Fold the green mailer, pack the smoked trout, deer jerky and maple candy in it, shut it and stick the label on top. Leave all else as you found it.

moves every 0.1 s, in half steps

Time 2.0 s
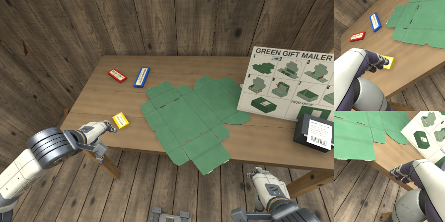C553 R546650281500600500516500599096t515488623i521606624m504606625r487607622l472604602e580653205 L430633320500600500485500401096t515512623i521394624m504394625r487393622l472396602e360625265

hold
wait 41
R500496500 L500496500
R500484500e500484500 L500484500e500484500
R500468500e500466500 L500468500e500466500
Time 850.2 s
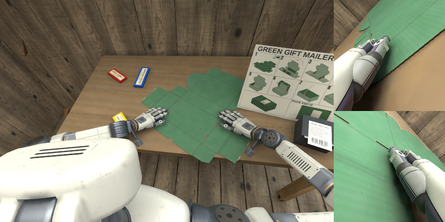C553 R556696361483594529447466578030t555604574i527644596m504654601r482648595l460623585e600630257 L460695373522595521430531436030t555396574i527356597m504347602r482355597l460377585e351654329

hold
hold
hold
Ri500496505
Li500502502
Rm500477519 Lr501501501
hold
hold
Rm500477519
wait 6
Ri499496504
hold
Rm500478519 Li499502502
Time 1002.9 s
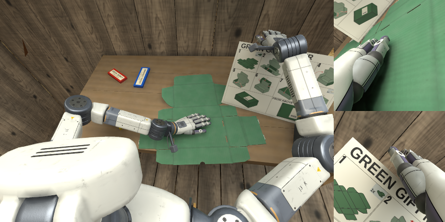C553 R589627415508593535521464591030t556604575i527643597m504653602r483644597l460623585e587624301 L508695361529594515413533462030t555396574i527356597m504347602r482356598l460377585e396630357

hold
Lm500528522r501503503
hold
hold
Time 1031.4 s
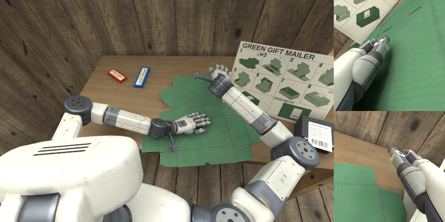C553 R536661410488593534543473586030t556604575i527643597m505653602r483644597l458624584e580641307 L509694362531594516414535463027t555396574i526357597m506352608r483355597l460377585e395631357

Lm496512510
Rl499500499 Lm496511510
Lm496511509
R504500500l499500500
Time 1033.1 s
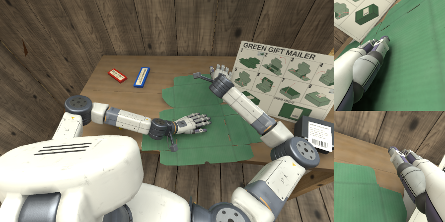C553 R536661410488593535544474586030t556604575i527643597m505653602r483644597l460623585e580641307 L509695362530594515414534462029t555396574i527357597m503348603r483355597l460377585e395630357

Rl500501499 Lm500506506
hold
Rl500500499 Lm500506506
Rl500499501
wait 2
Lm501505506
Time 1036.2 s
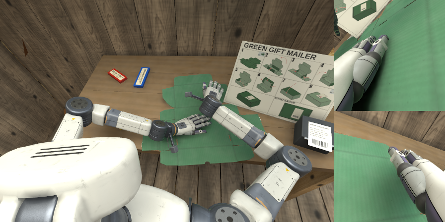C553 R528680402488593535547474584030t556604575i527643597m505653602r483644597l460623585e579650303 L508698361529595514414532461034t554394572i526351589m504340593r482350590l460375582e396632357

R515502498 L494546494t502502503i501511513m501517519r500510512l501503504
R515502498 Lt502503503i501512514m501517519r500511513l501503504
R515504498 Lt502503503m501519520r500511513l501504504
R513504499 Lt501503503i501513514m501520521r500512514l501504504
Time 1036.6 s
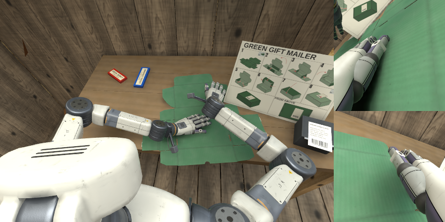C553 R531680401488593535547474584030t556604575i527643597m505653602r483644597l460623585e581650301 L508697361529594515414533461034t555396573i527352591m504341595r482351592l460376584e395632357

R513504499 Lt504503503i501513515m501520521r500512514l501504504
R514504497 Lt502502503i501513515m501521521r500512513l501503504
R515504498l500501499 Lt500501502i501513514m501520520r500513513
R518504497l498501499 Lt500502503m501521520r500513513l501503504
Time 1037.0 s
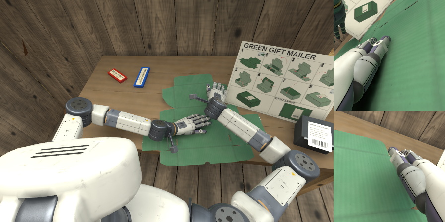C553 R532680400488593535546474585030t556604575i527643597m505653602r483644597l463623586e582650299 L508697361530594515414533462033t556396575i527353593m504343597r482352594l460377585e395632357

R521504497l497500500 Lt502502502i501514515m501521520r500513514l500503503
R521504497l496500498 Lt501501501i501514515m501522521
R524504496500504500500 Li501515515m501523521r500514514
R525506494l490501497 Li501514514l500502502
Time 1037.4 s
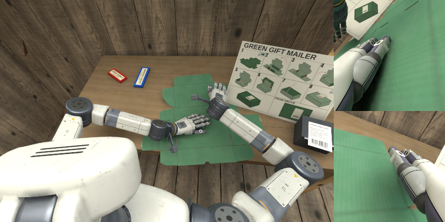C553 R534680399488593535544474586030t556604575i527643597m505653602r483644597l469621588e584649297 L508697361530594515414534462033t556397575i527354594m504344598r482353595l460378586e395632357

R526506493l492502496 Lt500501501m501524522r500515514
R528506494l486502495 Li501515515m501525522
R527506495l485502494 Lt500501500i501516515r500515514
R525506497l484503493 Lt500500499i501516515m500526523l500501502
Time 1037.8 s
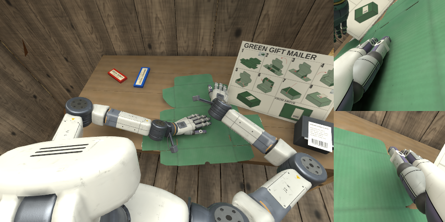C553 R535680398488593534542474587030t556604575i527643597m505653602r483644597l470621589e585648296 L508697361530594515414534462033t556397576i527355594m505344599r483354596l460378586e396632357

Rl483503493 Li501517516m500527523r500515515
Rl482503492 Lt499499499i500517516r500516515l500500501
Rl483504490 Li500518516m500528523l500499499
Rl479503489 Lt499499500l500501500
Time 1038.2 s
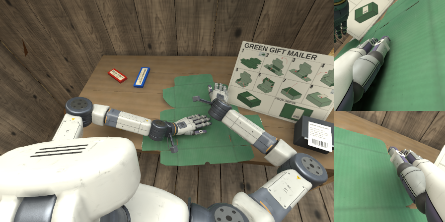C553 R535680397488593534542473587030t556604575i527643597m505653602r483644597l469621588e585648296 L509696361530594515414534462032t555397574i527355595m505345599r483354596l460378587e396632357

Rl479503489 Li500518516m500529524l500501500
Rl478504489 Lt500499500i500518516l500501500
Rl478506487 Lm500529524r499516515l500499499
Rl478504491 Li500518516l500500501
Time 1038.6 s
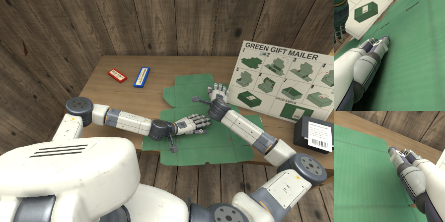C553 R534680397489593534541473587030t556604575i527643597m505653602r483644597l466622583e585648296 L509696361530594515414534463031t556396575i527356596m505345600r483355597l460378586e396632357

Rl480504492 Lt501500500i500519517m500530524l500499499
Rl479502492 Lr499517515
Rl478502492
Rl478502492 Lt501500500
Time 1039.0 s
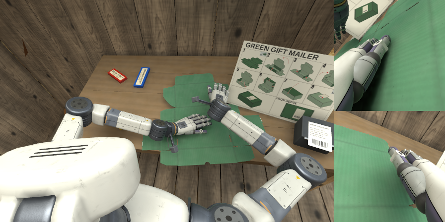C553 R534680397489593534541473587030t556604575i527643597m505653602r483644597l465623584e585649296 L509696361530594515414534463031t556396574i527356596m505345600r483355597l460377585e396632357

Rl477502492 Lt499500500
Rl477502491 Lt499500500
Rl478501491 Lt497499500i499520517
Rl480502489 Lt498499500
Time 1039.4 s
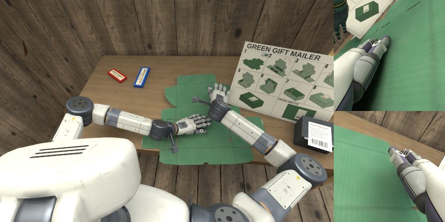C553 R535680397489593535542473586030t556604575i527643597m505653602r483644597l458623584e585649296 L509696361530594515413534463031t556396574i527356596m505345600r483355597l460377585e396632357

Li499520518r498517515
Lt502501500
Rl483501491 Lt501500500m498530524
Rl485501492
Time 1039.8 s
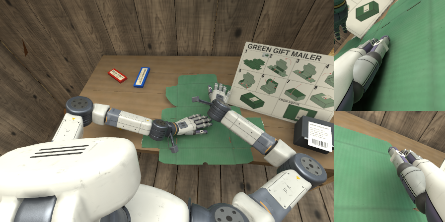C553 R535680397489593535542473586030t556604575i527643597m505653602r483644597l455623583e584649296 L509696361530594515413534464031t556396574i527356596m505345600r483355597l460377585e396631357

Rl486501493
Rl487502493
Rl488501494
Rl489501493 Li499520517
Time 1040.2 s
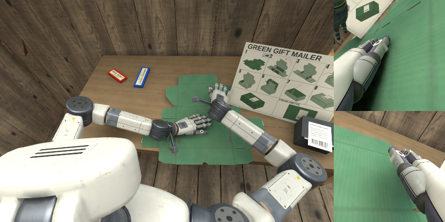C553 R535680397489593535543473586030t556604575i527643597m505653602r483644597l456623584e585649296 L509696361530594515413534464030t556396574i527356596m505345600r483355597l460377585e396631357

Rl489501494
Rl489502494 Li498520517
Rl490503493 Li498521517m498530523
Rl491501495 Lm497530523
Rl489500495
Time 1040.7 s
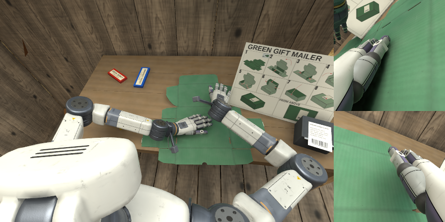C553 R536680397489593535543473586030t556604575i527643597m505653602r483644597l456624583e585649296 L510696360530594515413534464030t556396574i527357597m505346601r482355598l460377585e396631357

Rl490499497
Rl490499498
Rl490502494 Li499520517
Rl491503493
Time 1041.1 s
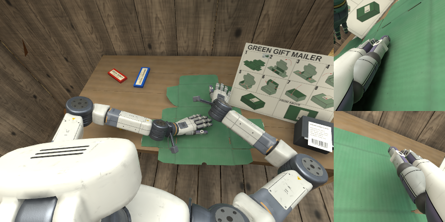C553 R536680397489593535544473586030t556604575i527643597m505653602r483644597l457622586e585648295 L510696360531594515413534464030t556396574i527357597m505346601r482356598l460377585e396631357

hold
Rl492501495 Lr499516514
hold
Rl493502494 Lm497530523
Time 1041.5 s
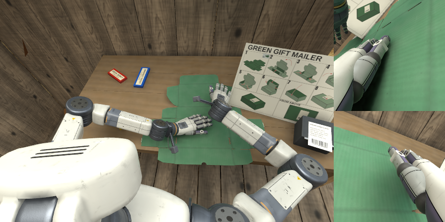C553 R536680397489593535544473586030t556604575i527643597m505653602r483644597l457622585e585649295 L510696360531594515413534464030t556396574i527357597m505346601r482356598l460377585e396631357

Rl493502495
Rl494502496
Rl494502496
Rl495502496 Lr499515514
hold
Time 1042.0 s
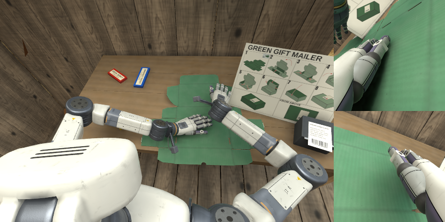C553 R536680397489593535545473585030t556604575i527643597m505653602r483644597l460622585e585649295 L510696360531594515413534464030t556396574i527357597m505346601r482355598l460377585e396632357

Rl495502496 Lr499515513
Rl494503496 Li499520518
Rl494503495 Lm496530523
Rl494502496
Rl495502496 Lr500515513
Rl494502496 Lr500514513
